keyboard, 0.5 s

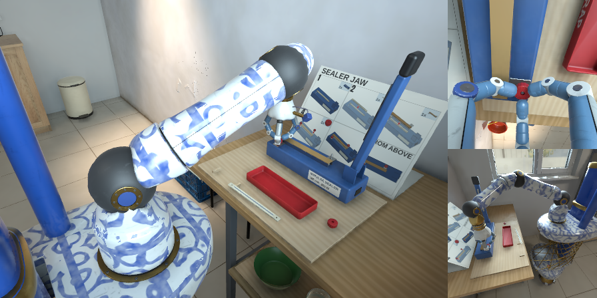R 176 509 850, -1 100 0, -97 0 -24, 19, tips 0 -17 132, 15 8 132, -15 9 132. Base. Camera 1355, 0 54 84, 100 1 0

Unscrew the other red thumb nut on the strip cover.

> q3 z5 thumb 0 -7 2 index 8 5 4 middle -8 5 4
